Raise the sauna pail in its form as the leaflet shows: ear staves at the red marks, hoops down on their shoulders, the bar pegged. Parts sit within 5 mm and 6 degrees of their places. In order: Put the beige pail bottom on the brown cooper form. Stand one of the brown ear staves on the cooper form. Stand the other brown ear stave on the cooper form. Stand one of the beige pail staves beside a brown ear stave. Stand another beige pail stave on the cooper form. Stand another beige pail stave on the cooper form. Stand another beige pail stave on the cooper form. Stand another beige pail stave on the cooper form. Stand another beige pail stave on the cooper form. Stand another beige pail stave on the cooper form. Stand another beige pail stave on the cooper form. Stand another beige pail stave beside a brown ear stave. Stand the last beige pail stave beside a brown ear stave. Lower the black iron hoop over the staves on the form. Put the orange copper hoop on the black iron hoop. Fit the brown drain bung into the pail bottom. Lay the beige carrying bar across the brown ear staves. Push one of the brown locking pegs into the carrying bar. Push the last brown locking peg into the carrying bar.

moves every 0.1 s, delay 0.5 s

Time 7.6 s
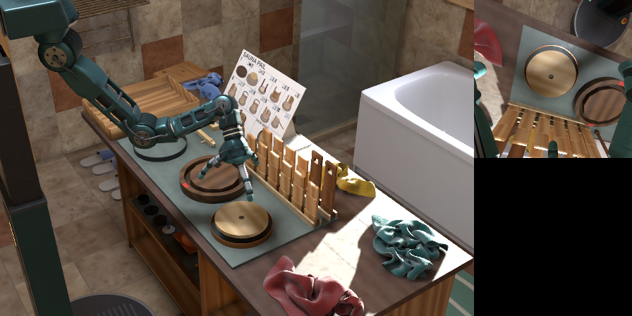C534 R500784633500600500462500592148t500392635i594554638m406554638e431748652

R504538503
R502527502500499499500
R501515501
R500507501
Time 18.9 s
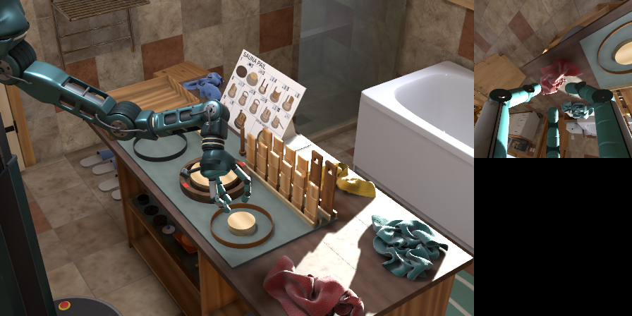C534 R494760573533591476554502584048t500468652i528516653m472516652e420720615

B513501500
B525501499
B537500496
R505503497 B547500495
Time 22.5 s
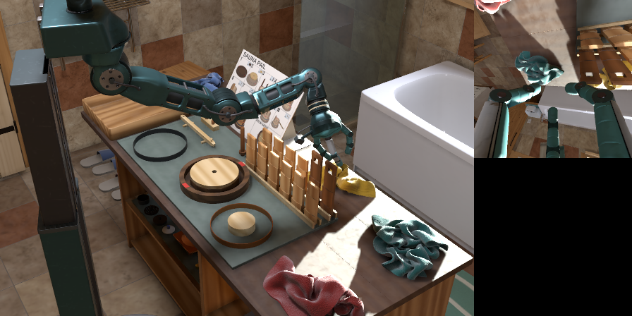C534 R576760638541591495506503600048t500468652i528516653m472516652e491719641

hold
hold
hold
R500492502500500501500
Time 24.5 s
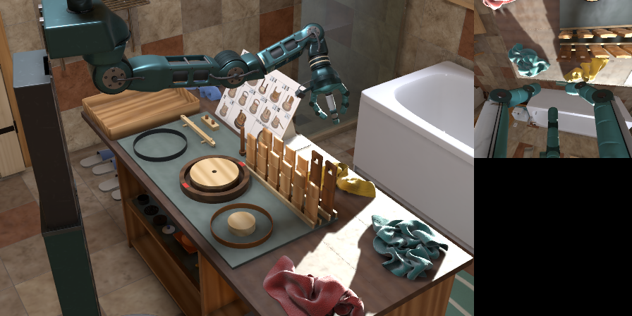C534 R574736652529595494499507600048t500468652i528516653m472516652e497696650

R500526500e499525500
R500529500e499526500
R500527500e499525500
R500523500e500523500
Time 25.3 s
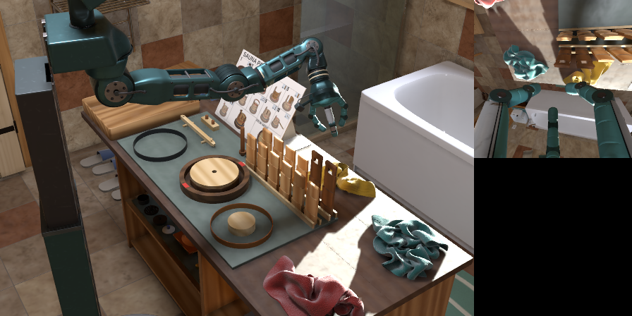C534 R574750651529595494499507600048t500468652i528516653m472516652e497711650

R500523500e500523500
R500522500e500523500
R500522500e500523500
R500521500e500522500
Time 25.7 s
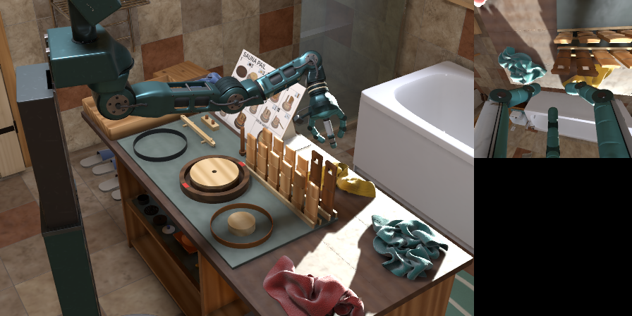C534 R574759651529595494499507600048t500468652i528516653m472516652e497720650

R500517500e500520500
R500511500e500514500
R500505500
hold
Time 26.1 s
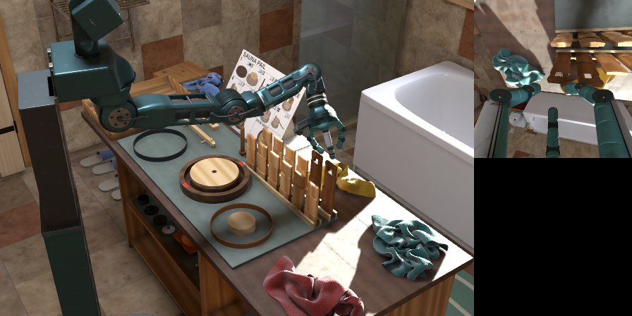C534 R574769651530595494499507600048t500468652i528516653m472516652e497730650

hold
R500511500t500505500i495497500m504497500
R500523499
R500532499t500505500i495497500m504497500
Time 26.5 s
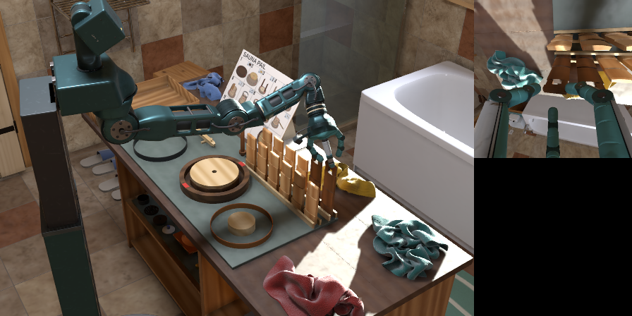C534 R574776652530595494499507600048t500468652i528516653m472516652e497736650

R500534500t500505500i495497500m504497500
R500531500500499500500t500505500i495497500m504497500
R500524500t500505500i495497500m504497500
R500512499t500505500i495497500m505497500
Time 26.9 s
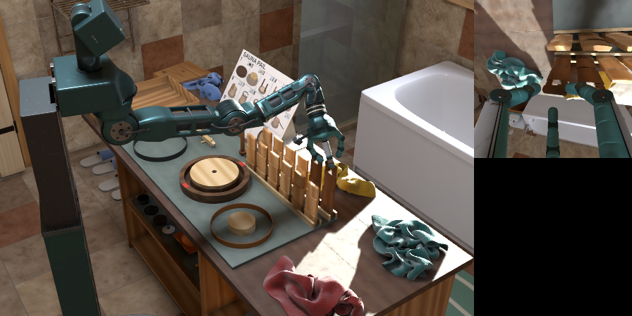C534 R574778651529595494499507600043t500470652i526515653m474515653e497738650

Rt500505500i495497500m505497500
R500500500t500505500i495497500m505497500
Rt500505500i495497499m505497500
Rt500505500i494497499m505497500
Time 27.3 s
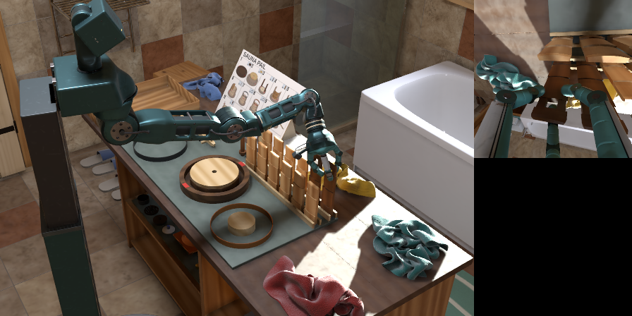C534 R574792651529595494498507600030t500477652i520511653m479512653e496743649

Rt500501500i498499499m503499499
Rt500505497i492496496m510494494
Rt500510494i486492491m517490489
Rt500512493i483490489m520488487
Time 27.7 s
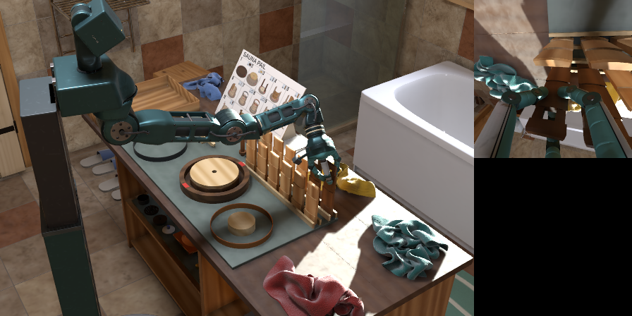C534 R574793651529595494498507600018t500483652i514508653m484509653e495743649

R500498500t500509495
R500489500t500506497m519489488
R500480499i485493491m520489488
R500477494503501498500t500504499i486494492
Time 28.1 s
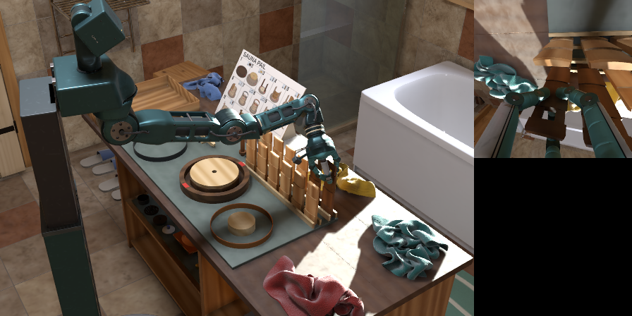C534 R574793651529595494498507600013t500486652i512507652m485509653e495743649

R498479487506502497500i486494492m521489488
R494485478510502495500t500504498i487495492m521489488
R492490473514502493500i487496493m521489488
R488495468518503490500i487497493m521489488
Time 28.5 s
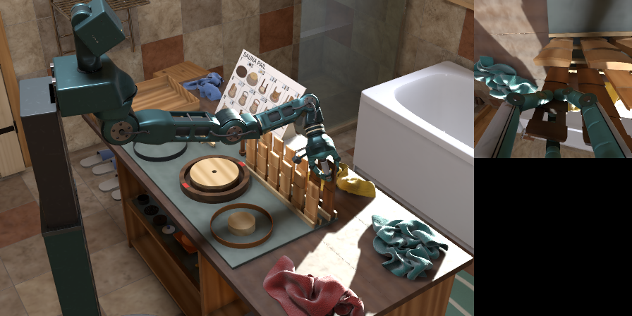C534 R574791651529595494498507600009t500491649i509505651m484509653e496743649

R485495466521503487500t499504498i487497493
R481496466525504485500t499504498i487497493m521489487
R480495469529506483500t499504498i487498493m521489487
R479496475531508483500t499504498i487498493m521489487
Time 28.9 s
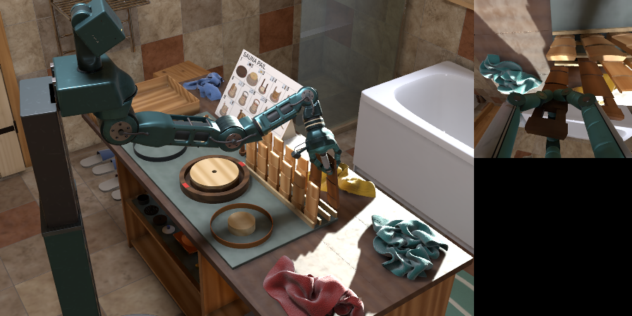C534 R573783645534594504501496600008t500491650i508504650m484509653e494754641

R480496483532510485500t499504498i487499493m521489487
R481495493533511489500t499503498i487499493m522488487
R481495500534512492500t499503498i487499493m522488487
R482494505534513496500t499503498i487500493
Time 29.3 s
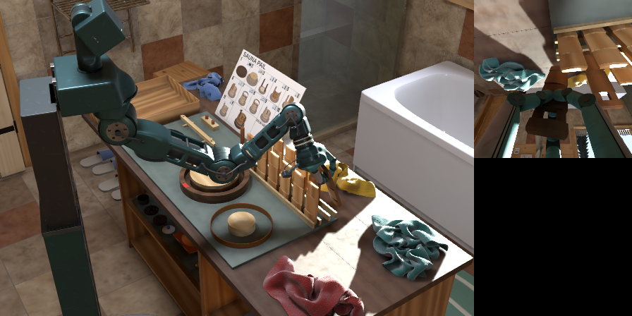C534 R567781632552580530502463593008t500491650i508504650m484509653e486773624

R482494509534513500500t499503499i487500494m522488487
R481493513534513503500t499503499i487500494
R480492516534513506500t499503499i487500494m522488486
R479491519534512508500t499503499i487501494m522488486
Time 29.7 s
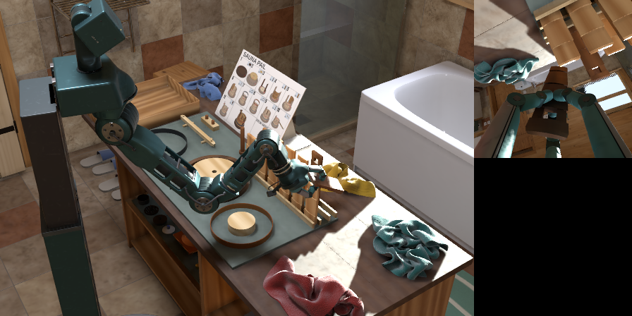C534 R559778626571548551504424565008t500491649i508504650m484509653e472787613

R478490521534511511500t499502499i487501494m522488486
R477490522532510513500t499502499i487501494m522488486
R476490523531509515500t499502499i487502494m523488486
R476491524529508518500t498502499i487502494m523488486
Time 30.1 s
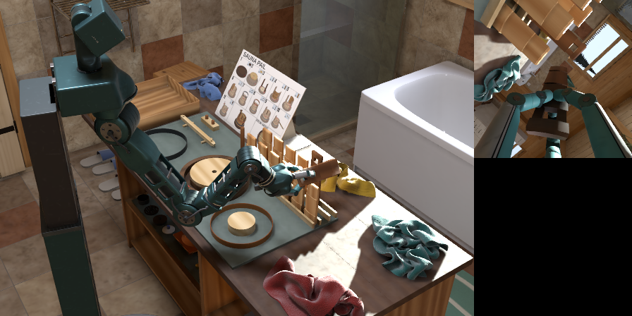C534 R552775631582523553514403520008t500491650i508504650m484509653e462794612

R476491524527507519500t498502499i487502495m523488486
R476491523524507520500t498502499i487502495m523488486
R476490523522506521500t498502499i487502495m523488486
R476490522520505522500t498502498i487502494m523488485
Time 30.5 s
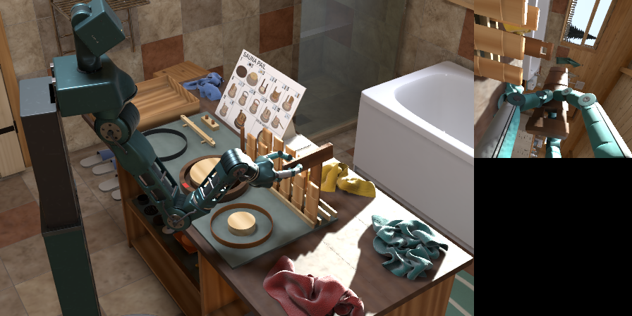C534 R542771639587514547530409471008t500491650i508504650m484509652e455798614

R476491522519504523500t498502498i487502494m523488485
R476491521517504524500t498503499i487502495
R476491522515504525500t498503499i488502494
R475491522512503526500t498503499i488502494
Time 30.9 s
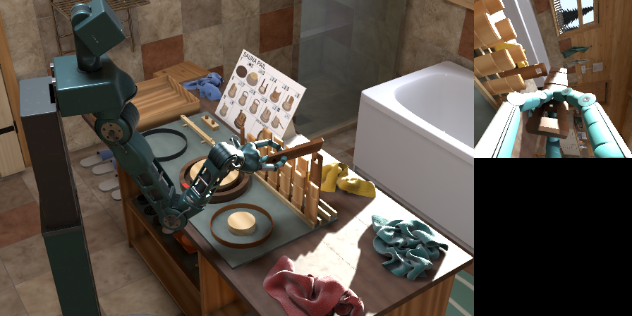C534 R531767649587522544547438437008t500490650i508504651m484509652e454798616

R475493523511503527500t498503499i488502495m523488486
R475494523509504529500t498503499i488502495m523488486
R475495525508504530500t498503499i488502495m523488486
R475497528505505532500t498503499i487502495m523488486
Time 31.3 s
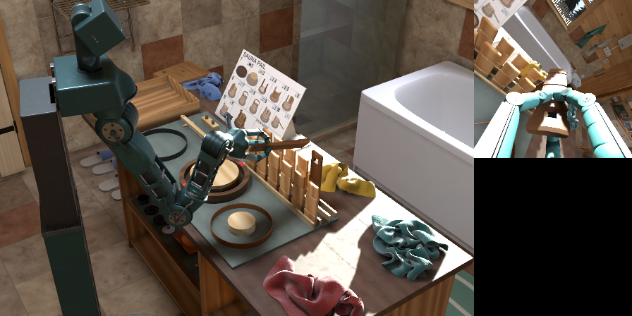C534 R521763658580539546557475422008t500490650i508504650m485509652e459796619

R476500532503506534500t498503499i488502495m523488486
R482505535499507534500t498503498i488502495m522488486
R488511538496507533500t498503498i488502495m522488486
R497517544492508532500t498503498i488502495m522488486
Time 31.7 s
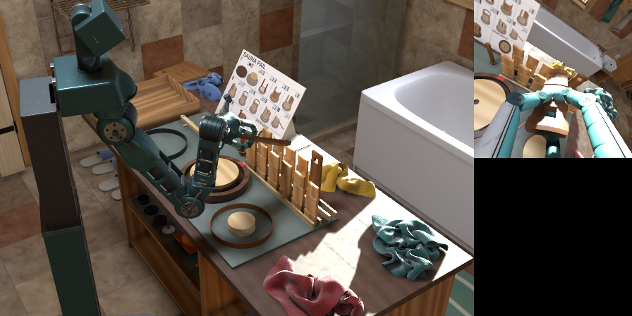C534 R510761668562562549556509418008t500490650i508505650m485509652e468790625

R504523549488509531500t498503499i488502495m522488486
R508527551485509528500t498503499i488502495m522488486
R511528549484509524500t498503498i488502495m522488486
R510523540485507518500t498503498i488502495m522488486
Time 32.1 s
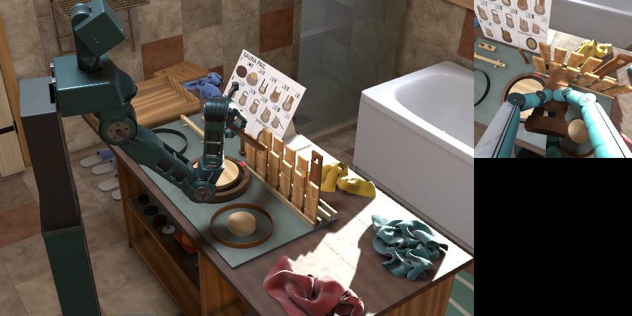C534 R499764684526586544535534413008t500490650i508504650m485509652e474783637

R508517528489505512500t498503498i488502495m522488486
R505510516493503506500t498503499i488502495m522488486
R504505507497502503500t498503499i488502495m522488486
R502501502t498503499i488502495m522488486
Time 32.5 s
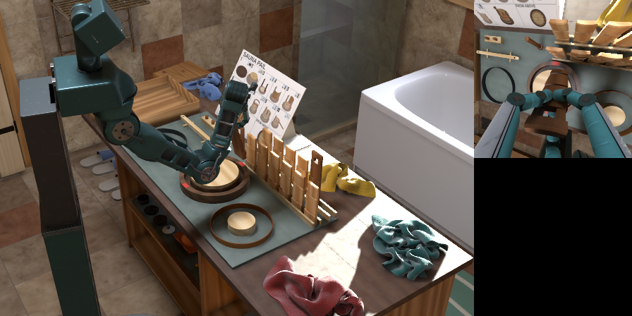C534 R500773702494596526512526404008t500490650i508504650m485509652e474776653

Rt498503498i488502495m522488486
Rt498503498i488502495m522488486
Rt498503498i488502495m522488486
R500500500500500499500t498503498i488502495m522488486
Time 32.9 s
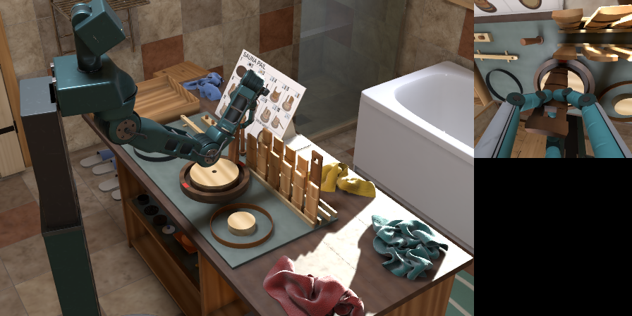C534 R502780712479597511503512401008t500490650i508504650m485509652e475770660

R501500500500499496500t498503499i488502495m522488486
R501499500500498493500t498503499i488502495m522488486
R501499500500498494500t498503499i488502495m522487486
R500500501499499496500t498503498i488502495
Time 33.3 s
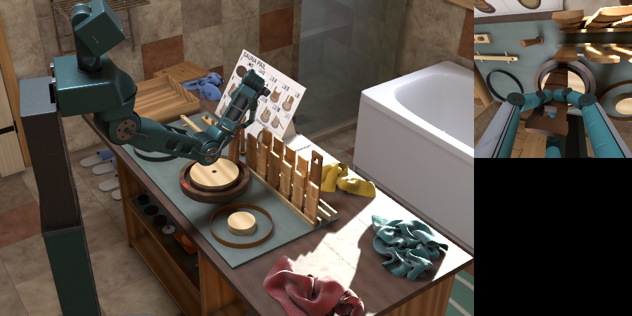C534 R502780712479597512502512401008t500490650i508504650m485509652e475770660

Rt498503498i488502495
R500500500500500499500t498503498i488502495
Rt498503498i488502495
Rt498503499i488502495
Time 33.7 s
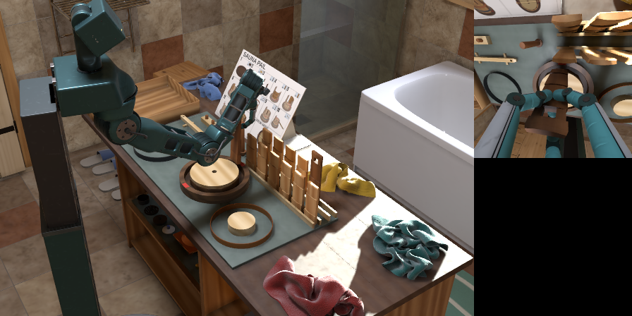C534 R503780712485598511505512401008t500490650i508504650m485509652e474771660

Rt498503499i488502495
R500503500500499500500t498503499i488502495
R500508500499499500500t498503498i488502495
R499509499t498503498i488502495
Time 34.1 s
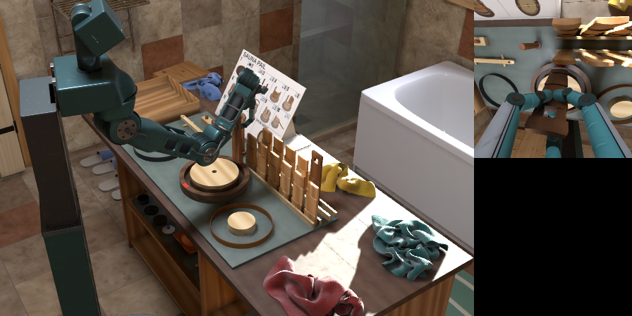C534 R503780712488599511505512401008t500490650i508504650m485509652e473772661

R498508499t498503498i488502495
R498507499t498503498i488502495
R499507499t498503499i488502495
R499507499t498503499i488502495
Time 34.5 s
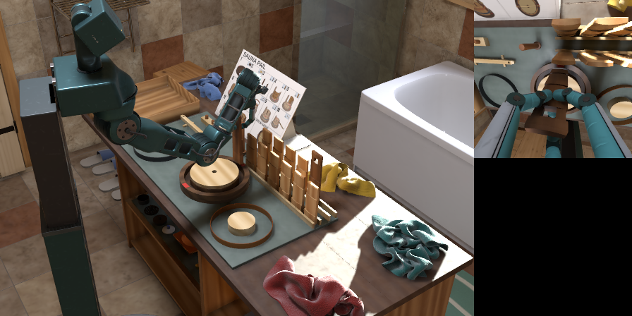C534 R503781712488599511506511401008t500490650i508504650m485509652e473772660

R499509499t498503499i488502495
R499511500t498503498i488502495
R499511500t498503498i488502495
R499508500t498503498i488502495
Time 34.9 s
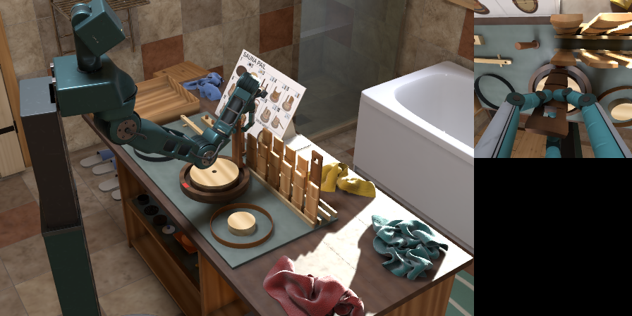C534 R502784712488599510506511401008t500490650i508504650m485509652e472774660

R500505499t498503498i488502495
R500502500t498503499i488502495
Rt498503499i488502495
Rt498503499i488502495
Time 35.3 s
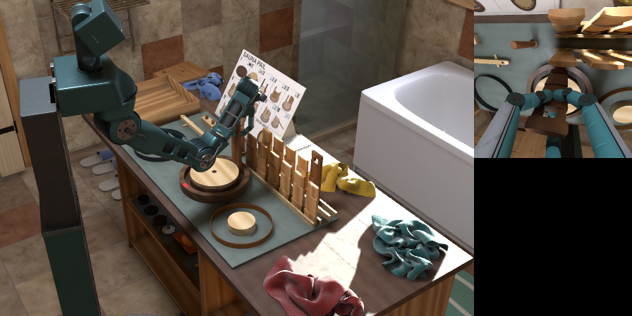C534 R502789712488599510506511401008t500490650i508504650m485509652e470777658

Rt498503498i488502495
Rt499503498i492499496m518490489
Rt500501500i496501499m507496497
Rt500499500i501500500m500500501
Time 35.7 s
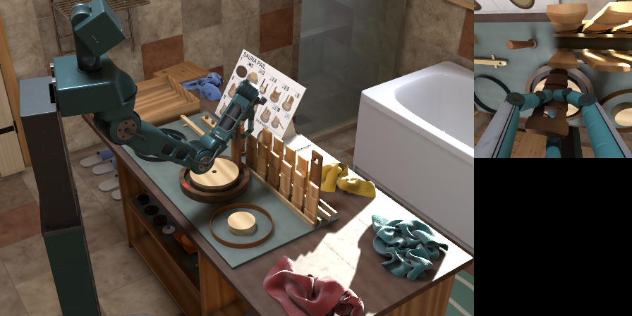C534 R502790712488599510506511401008t500490650i508504650m484509652e470777658

Ri501501500m499500500
Rt500498500i502501500m499500499
R500492500t500497500i503501500m499500499
R500480500t500493500i506504500m497502499
R500470500t500486501i513507501m491505499
R500465499t500483502i516509502m488507500
R502465498t500487502m492505501
R506469497i508504501m497502501
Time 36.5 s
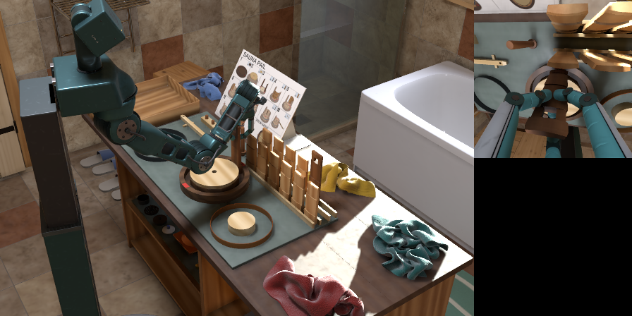C534 R502789712487599510506511401013t500488650i510506650m482511653e470777658

R515476493501501500500
R525483487t500499500
R538489478501501499500t500499500
R548493471500500498500
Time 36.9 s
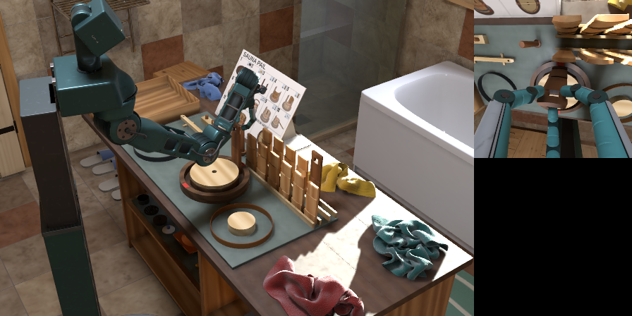C534 R502776712488599510506511401044t500471652i524514652m472516652e475769662

R553497466499500497500
R553500465498500496500
R553502464497500496500
R552503463497500495500
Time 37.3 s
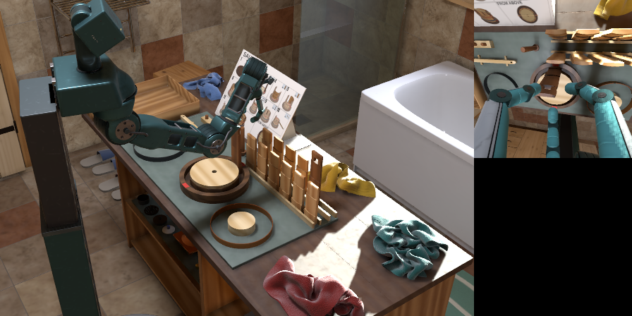C534 R512768707488599511505512401048t500468652i528516652m471517653e482762659

R551504462498501495500
R550505462498501494500
R548507463498501494500
R543510465498501493500
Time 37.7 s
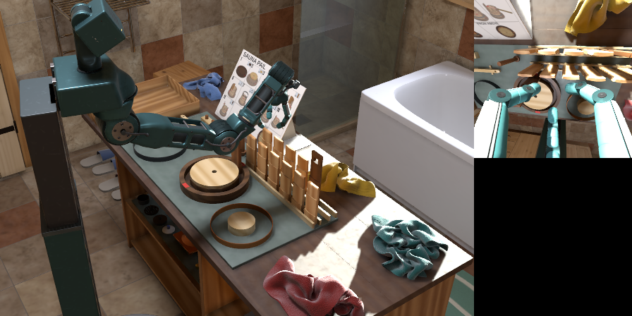C534 R535768692492599509506509401048t500468652i528516652m471516653e492752650

R533512472498500494500
R522513481498500495500
R512510490
R505507496
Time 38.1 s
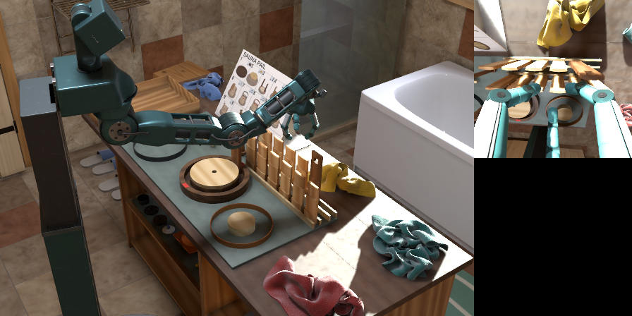C534 R557770677499600506505506400048t500468652i528516652m471516653e499740641

R502503500
hold
hold
hold
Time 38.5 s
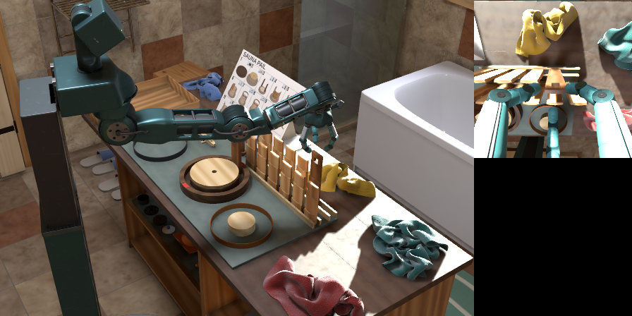C534 R567775667506600503505503400048t500468652i528516652m471516653e502733636

hold
R500510500t500501500i498499500m503499500
R500521500t500504500i496498500m505497500
R499531500500501500500i496498500
R500534500t500504500i496498500m505497500
